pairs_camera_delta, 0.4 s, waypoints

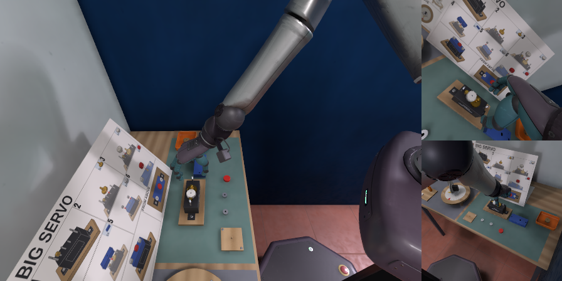R -60 106 616, 2 73 69, -100 8 -5, 59, tips 15 10 124, 24 83 125, 7 84 125, -10 40 66, -22 39 60. Base. Camera 616, -3 -73 -69

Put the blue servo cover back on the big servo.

position x=+12 y=-56 z=+86 rotation rx=+0.0 ry=+2.5 rz=+2.6 grip=+1 thumb thumb_x=+0 thumb_y=+0 thumb_z=+0 index index_x=+0 index_y=+0 index_z=+0 middle middle_x=+0 middle_y=+1 middle_z=+0 ring ring_x=+0 ring_y=+0 ring_z=+0 little little_x=+0 little_y=+0 little_z=-1 | base forward=+0 left=+0 turn_left=+0.0
